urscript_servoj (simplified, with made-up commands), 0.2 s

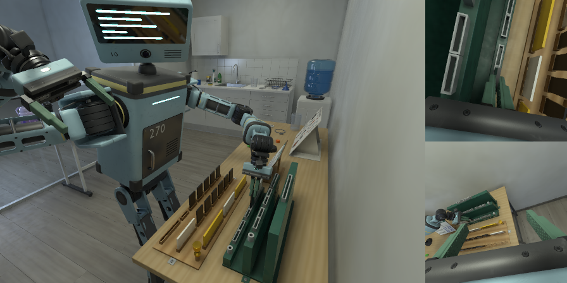R joints 113 116 -40 138 121 -85 -141, 222 -402 519, 74 18 -64, 1 -97 -25, 110. L joints 80 25 -85 86 -97 67 -32, 485 38 101, 0 -37 -93, -100 0 0, 5. Torso joints 505. Base. Camera 660 -675 632, -42 82 -38, 89 45 -1
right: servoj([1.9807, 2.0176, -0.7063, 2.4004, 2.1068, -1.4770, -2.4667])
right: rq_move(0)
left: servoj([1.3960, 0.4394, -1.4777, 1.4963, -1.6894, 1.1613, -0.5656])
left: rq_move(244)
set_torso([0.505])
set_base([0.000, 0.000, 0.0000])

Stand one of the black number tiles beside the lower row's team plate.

left: servoj([1.3950, 0.4390, -1.4789, 1.4988, -1.6921, 1.1598, -0.5623])
left: rq_move(191)
set_base([0.000, 0.000, 0.0001])
